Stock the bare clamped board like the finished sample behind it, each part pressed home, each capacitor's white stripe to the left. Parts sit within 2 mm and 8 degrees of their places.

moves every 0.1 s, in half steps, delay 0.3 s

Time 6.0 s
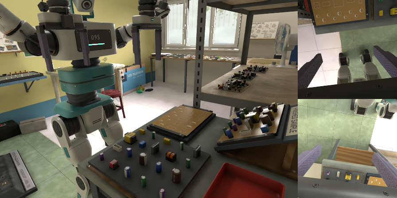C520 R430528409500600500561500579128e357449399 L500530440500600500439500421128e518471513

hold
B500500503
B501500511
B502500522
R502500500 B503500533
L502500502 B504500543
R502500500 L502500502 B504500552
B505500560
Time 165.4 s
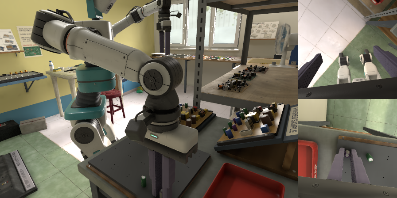C520 R506587324500600500422500563011e445499363 L524530525500600500516500401128e482471587

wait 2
R500480500
R502456502
R504438511500492500500
R506434526500478500500
R512456558500452500500
R517486588502428500500
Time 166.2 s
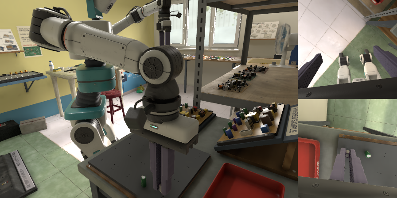C520 R506578325500600500421500561011e443497363 L524530525500600500516500401128e482471587

R521500607502414500500e484496500
R522502613502408500500e490502500
R521500615502406500500e498504500
R521500617502404500500
R523500618504404501500
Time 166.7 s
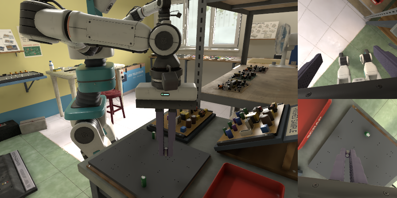C520 R511573349500600499400500498011e438494363 L524530524500600500516500401128e482471587

R523500616504406501500
R523502616502406500500
R521502615502406500500
R521500615502406500500
R521500615502406500500
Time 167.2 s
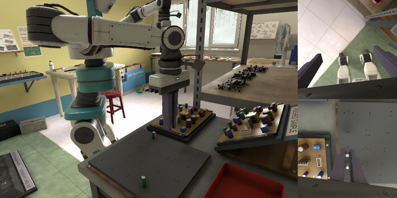C520 R517573381500600499441499419011e444498363 L524530524500600500516500401128e482471587

R523500616502406500500
R523500616502406500500
R521500615502406500500e589552534
R521504609500410500500
R519516590500426498500
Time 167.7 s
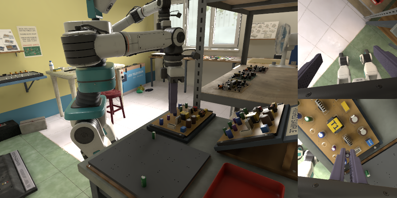C520 R522573410500600500519500402011e460509365 L524530524500600500516500401128e482471587

R512532564502448500500
R505542534502472500500
R500544510
R500528500
R500508500500500500500
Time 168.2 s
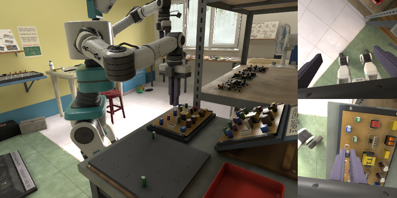C520 R527577434500600500577500436011e480522375 L524530525500600500516500401128e482471587

hold
R500500500
hold
R502504498
R502508498
R502510500
